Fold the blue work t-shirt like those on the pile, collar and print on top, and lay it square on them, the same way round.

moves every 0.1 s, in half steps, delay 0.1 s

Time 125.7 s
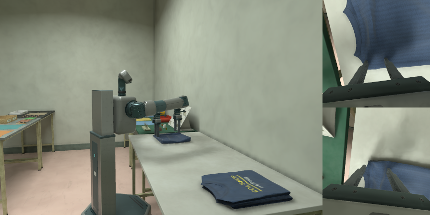C506 R541619799500600500532500405080e544536715 L490627777500600500532500405061e436559843

L496502508
L496500508500500502507
L496500508
L496500508500502500503
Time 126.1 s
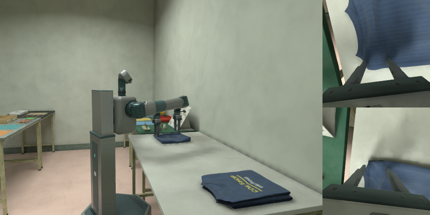C506 R541619799500600500532500405080e544536715 L489627778500600500532500405076e435559843

L496498508
L496496508
L496490506
L496484506
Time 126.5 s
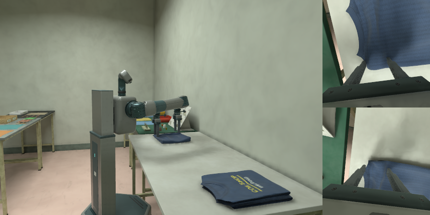C506 R541619799500600500532500405080e544536715 L489627780500600500532499405079e434559844

L496476506
L498470506
L498466504
L498466502
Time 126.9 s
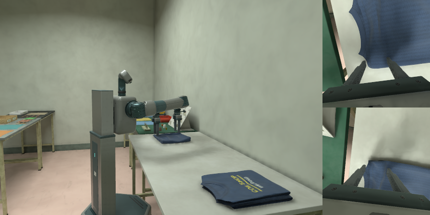C506 R541619799500600500532500405080e544536715 L488623781500600500532500405079e432556845

L498474500
hold
hold
hold
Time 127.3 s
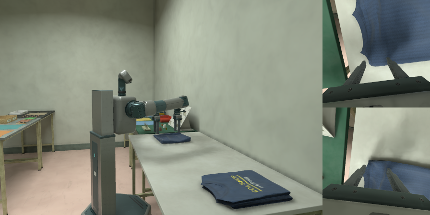C506 R541619799500600500532500405080e544536715 L488620782500600500532500405079e432554845

hold
R498500502498500498500 L498500500498500500500
R498502504496500498497 L498502504496498500497
R496504508494500498500 L496504506494498498500
R496506508494500498500 L496506508494498498497
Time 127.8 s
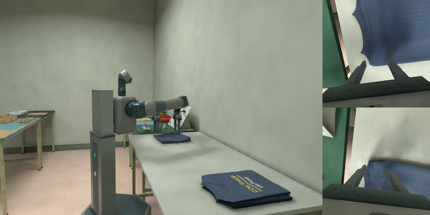C506 R540620800501600499532499405077e543536717 L488620782500600498532498405076e431555846

R495506510494500498500 L496508508494500498500
R496508508492500498495 L496510506492500498500
R496510508492500496500 L496510506492500498500
R496510506492500496500 L496512504492500498500
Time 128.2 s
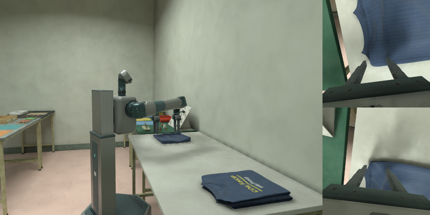C506 R540621802502600494532494405072e539538721 L487621784502600494532494406075e426557848

R498512504494500496500 L498512502494500498500
R500512500496500498500 L498514500496500498497
R500514496 L500514498
R500514496 L500514496
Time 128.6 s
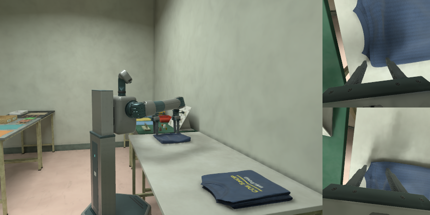C506 R540623802503600492532491406072e537539724 L487624784503600491532491406072e424559848

R498516496 L500514496
R498516498 L500516498
R498516498 L500516498
R500514498 L498514498
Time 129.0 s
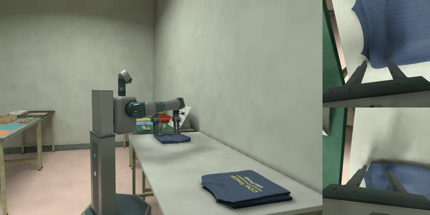C506 R540626802503600491532491406072e537541724 L487626784503600491532491406072e424560848

R500512498 L498512498
R500510498 L500510498
L500508498
R500506498
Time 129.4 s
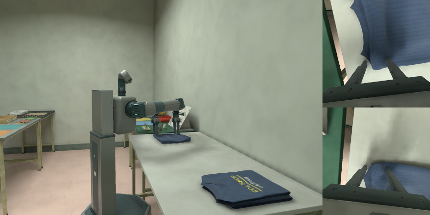C506 R540628802503600491532491406072e537542725 L487628784503600491532490406072e423562848

hold
hold
R500506496500500500496 L500504496500500500496
R500506494500500500492 L500504494500500500492
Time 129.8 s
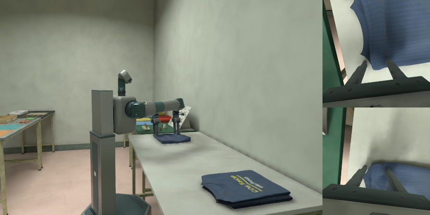C506 R540628802504599491532490406069e536542725 L487628784503599491532490406068e423562848

R502504492 L500504494
R502504492500500500493 L502504494500500500494
R503504490 L502504492
R502506492500500500497 L502504492500500500497
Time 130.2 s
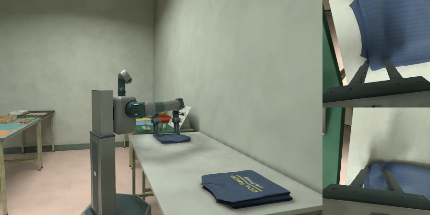C506 R540628801504599490532489406058e537542725 L487628783504599490532489406058e423562848

R503506490 L502504492
R503506490500500500496 L502504492500498500495
R503504490498500500500 L502504492498498500500
R503506490498500500495 L500504492498500500497
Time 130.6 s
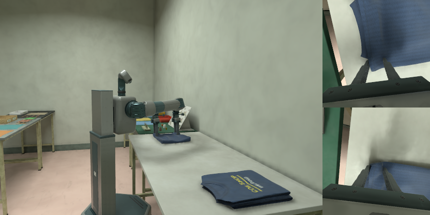C506 R540628801505599489532488406051e537542725 L488628782504599489532488406050e423563848

R503506490 L500504492498500500500
R503506490498500500496 L500504492498500500495
L503504490
R503506490498500500496 L502506492498500500496
